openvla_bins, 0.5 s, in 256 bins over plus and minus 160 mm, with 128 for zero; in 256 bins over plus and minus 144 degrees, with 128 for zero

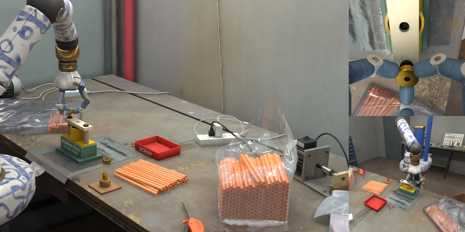R -345 -7 1853, -3 95 32, -99 1 -13, 20, tips 0 -18 132, 16 8 131, -15 9 131. Base. Camera 718, 2 -95 -32

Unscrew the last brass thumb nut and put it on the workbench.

129 122 126 128 127 128 9 128 128 128 128 128 128 128 128 128 128 128 128
